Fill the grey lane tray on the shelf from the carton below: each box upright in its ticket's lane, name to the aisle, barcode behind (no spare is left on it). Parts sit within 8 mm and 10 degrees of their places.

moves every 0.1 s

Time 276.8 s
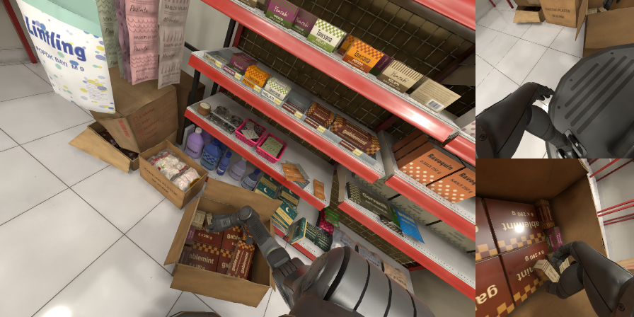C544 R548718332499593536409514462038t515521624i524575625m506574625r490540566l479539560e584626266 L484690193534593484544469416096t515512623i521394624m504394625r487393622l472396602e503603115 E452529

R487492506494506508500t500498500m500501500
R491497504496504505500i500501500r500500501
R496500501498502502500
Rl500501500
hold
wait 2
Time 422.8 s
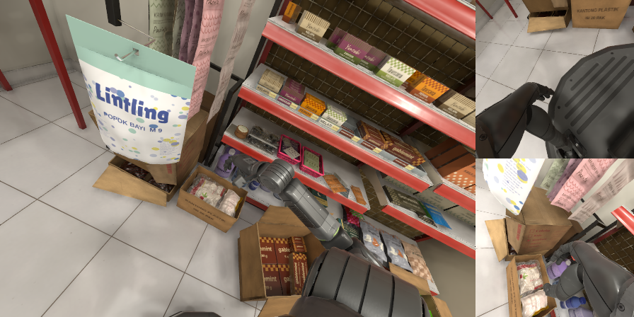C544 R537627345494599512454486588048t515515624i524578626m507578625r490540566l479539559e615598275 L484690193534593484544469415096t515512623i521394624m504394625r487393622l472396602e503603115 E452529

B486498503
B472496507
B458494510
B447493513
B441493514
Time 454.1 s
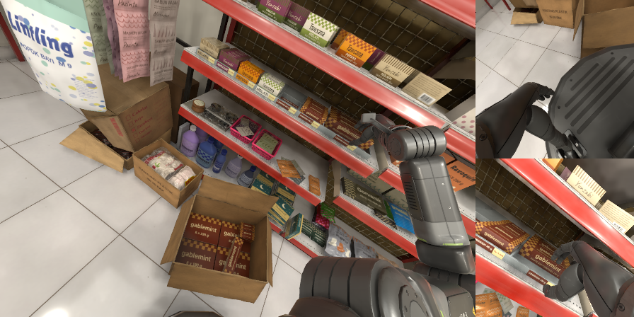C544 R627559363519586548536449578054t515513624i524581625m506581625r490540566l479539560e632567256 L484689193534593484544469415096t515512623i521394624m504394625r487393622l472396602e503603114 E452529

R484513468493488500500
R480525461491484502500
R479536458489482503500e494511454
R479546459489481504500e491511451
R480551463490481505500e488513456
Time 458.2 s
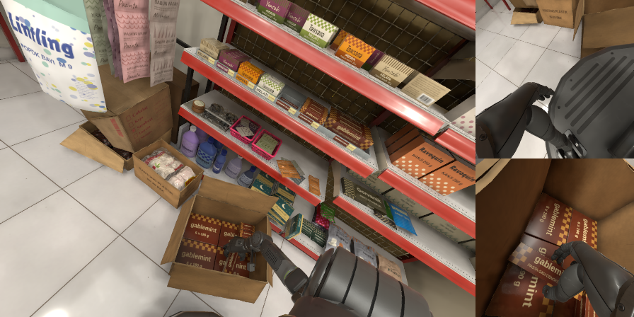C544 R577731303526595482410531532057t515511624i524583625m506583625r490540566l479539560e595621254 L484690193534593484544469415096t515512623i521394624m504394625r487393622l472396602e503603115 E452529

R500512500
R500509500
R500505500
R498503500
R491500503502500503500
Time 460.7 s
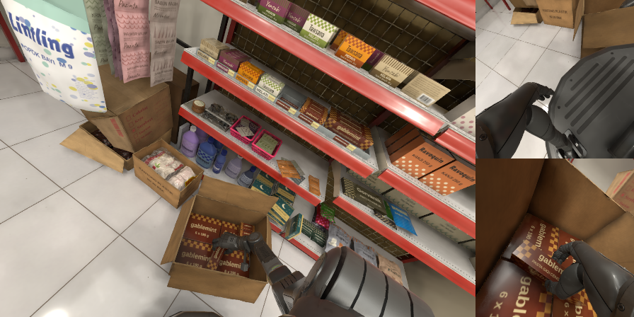C544 R559733309497600493406499534038t515522624i524576625m506574624r491540558l479540553e584627257 L484690193534593484544469415096t515512623i521394624m504394625r487393622l472396602e503603115 E452529

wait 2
Rt505540483r499501499l500501499
hold
R501496499
R500491499r500502499
R499485500
R499482501
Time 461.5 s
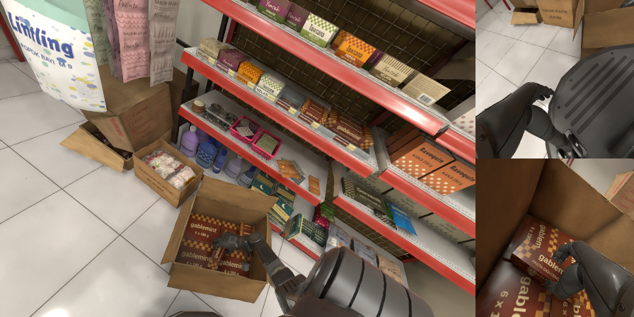C544 R560731308497600493406500534038t515522624i524576625m506574624r490542556l478542551e586626255 L484690193534593484544469415096t515512623i521394624m504394625r487393622l472396602e503603115 E452529

R500484500
R500488500
R500493500
hold
hold
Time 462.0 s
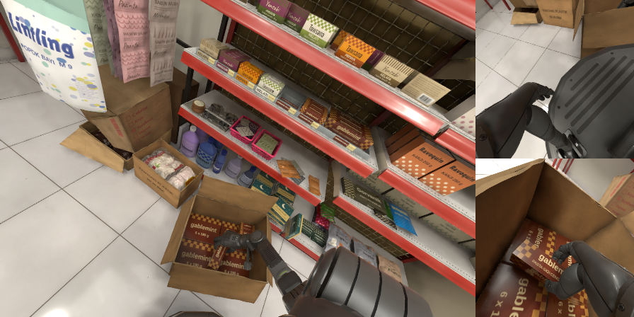C544 R560726308497600493406500534038t515522624i524576625m506574624r490543556l478542551e590625252 L484690193534593484544469415096t515512623i521394624m504394625r487393622l472396602e503603115 E452529

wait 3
R500498501
Rt506540484
hold
R500499500
hold
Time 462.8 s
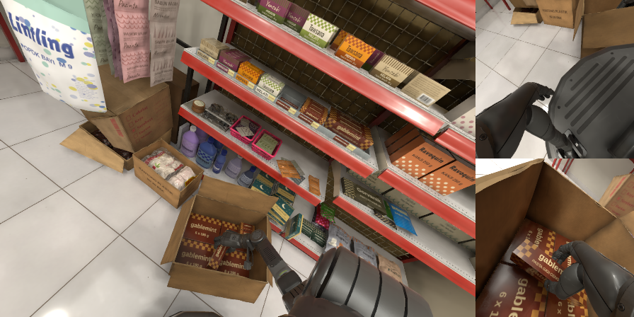C544 R560726309497600493406500534038t516522624i524576625m506574624r490543556l478542551e590625252 L484690193534593484544469415096t515512623i521394624m504394625r487393622l472396602e503603115 E452529

R500498500
R500492500501501500500
R501483500501502500500
R503469501502505500500t505539485i497476494m500481494
R507457504503508499500
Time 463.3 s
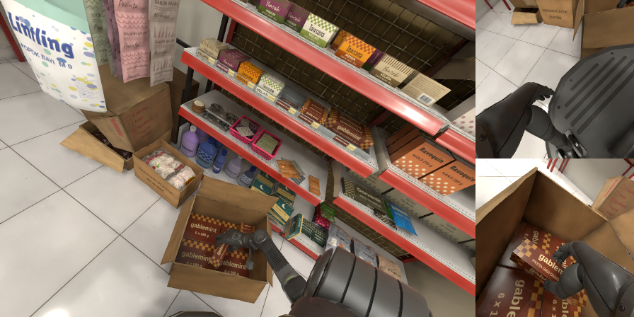C544 R561717309497600495408499538038t516522624i523575625m507574625r490543556l478542551e594622248 L484690193534593484544469415096t515512623i521394624m504394625r487393622l472396602e503603115 E452529

R511445507505511499500
R516437511506514499500
R519434513507516500500t503538485i498477494e521477468
R521433516507517501500e515479470
R523435517507517501500e511482474
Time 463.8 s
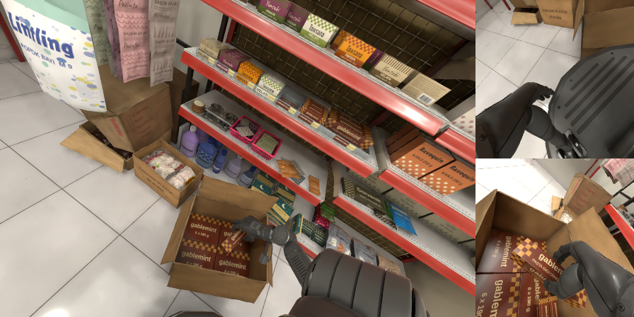C544 R570685316498600507421494561038t517521624i523575625m507574625r490543556l478542551e606611232 L484690193534593484544469415096t515512623i521394624m504394625r487393622l472396602e503603115 E452529

R524436518507517501500t502537486m499482494e508484479
R524436518507517502500
R524434519507517502500i498478494
R525435518507517503500
R525436519507517504500e501495492
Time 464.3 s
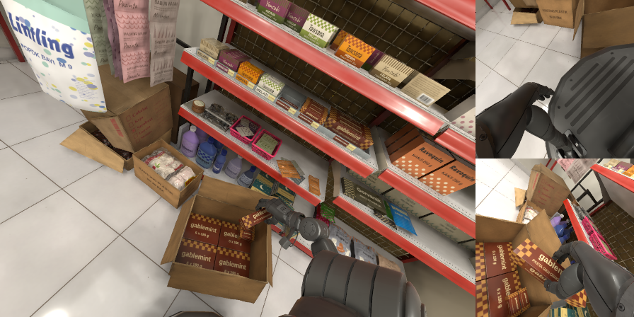C544 R583652326498598520443482580038t516521624i523575625m507574625r490543556l478542551e610603223 L484690193534593484544469415096t515512623i521394624m504394625r487393622l472396602e503603115 E452529

R524436518507517504500
R524435517507517504500
R523435515507517504500
R523434514507517505500
R522434513507517505500e507498511
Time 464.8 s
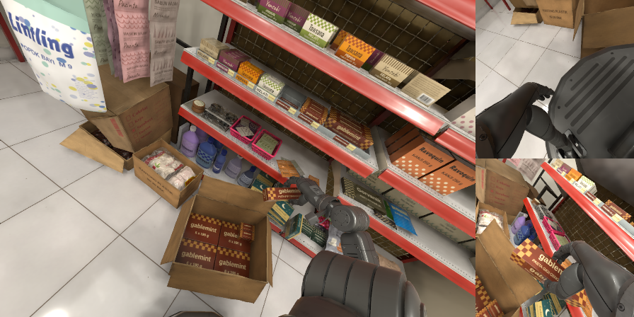C544 R595618335497595532472468591038t516521624i523575625m507574625r490543556l478542551e612601223 L484689193534593484544469415096t515512623i521394624m504394625r487393622l472396602e503603115 E452529

R522433512507517505500e508498516
R521433511507517504500
R521432511507518504500
R522432510507519503500
R522433510507519503500
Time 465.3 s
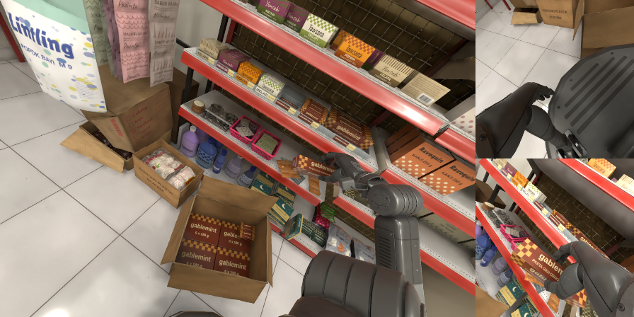C544 R607584341503590544504456590038t516521624i523575625m507574625r490543556l478542551e619597234 L484690193534593484544469415096t515512623i521394624m504394625r487393622l472396602e503603115 E452529

R522434512507519503500
R523437516507519502500
R522446520506517501500
R519459522504514501500
R514473520503510501500
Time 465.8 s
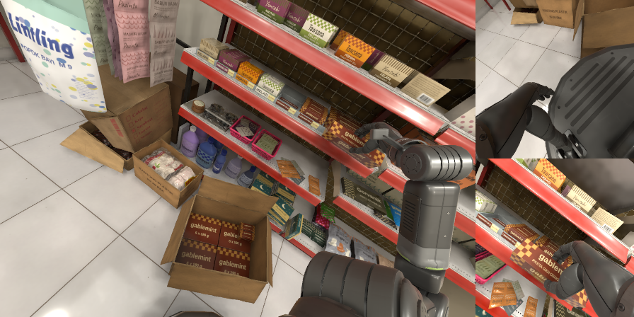C544 R619557351513586550531449580038t516521624i523575625m507574625r490543556l478542551e627584254 L484690193534593484544469415096t515512623i521394624m504394625r487393622l472396602e503603115 E452529

R509485514502506500500
R504494507
hold
Rt502537486
R499498499
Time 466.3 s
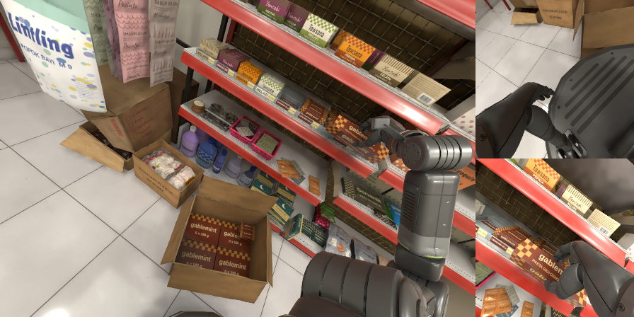C544 R621555354515585551534448578038t516521624i523575625m507574625r490543556l478542551e628581258 L484690193534593484544469415096t515512623i521394624m504394625r487393622l472396602e503603115 E452529

R500498501
R505499509500499498500
R509500518
R511500522500499498500
R511500522
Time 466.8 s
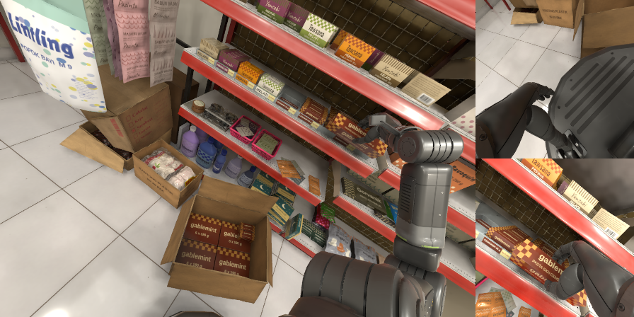C544 R624556360516585550532447579038t515521624i523575625m507574625r490543556l478542551e628580261 L484690193534593484544469415096t515512623i521394624m504394625r487393622l472396602e503603115 E452529

R511500521
R511499521
R510499518
R508500515499500500500
R506503512493500504500
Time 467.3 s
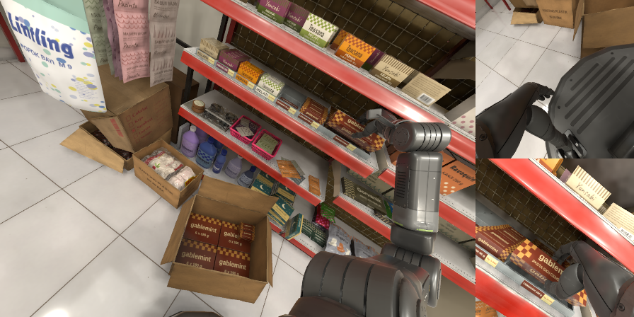C544 R630557371515586549532449580038t515521624i523575625m507574625r490543556l478542551e628578267 L484690193534593484544469415096t515512623i521394624m504394625r487393622l472396602e503603115 E452529

R504505509487499507500
R504504503489500506500
R505502499495500502500
R504503499497500500500
R502505502495500500500
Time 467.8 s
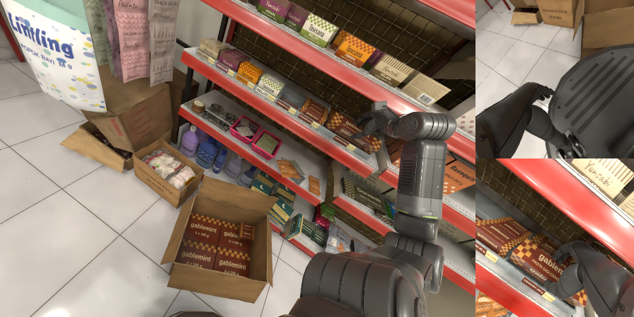C544 R632560372509593536534463586038t516521624i523575625m507574625r490543556l478542551e628573272 L484690193534593484544469415096t515512623i521394624m504394625r487393622l472396602e503603115 E452529

R500507503494500500500
R498506502495500500500
R497504500497500499500
R497503500498500500500t502529491i499484497m499486495
R498501500499500500500t501510498i500494499m500495499
